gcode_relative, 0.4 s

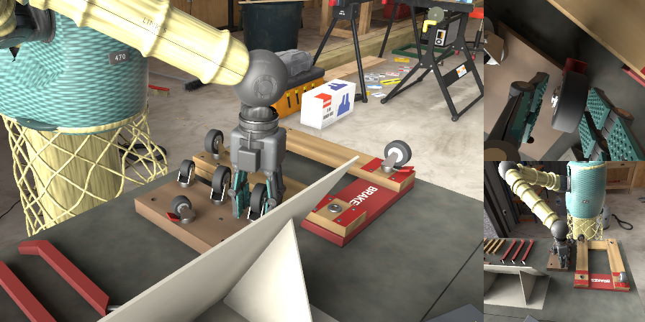R 779 -132 61, 0 0 -100, 95 32 0, 47. Base. Camera 1219 -650 509, -60 65 -47, 74 68 0

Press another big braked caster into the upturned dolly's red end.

G91 G1 X0.2 Y-0.6 Z-0.2 A0.0 B0.0 C0.0 S0.0
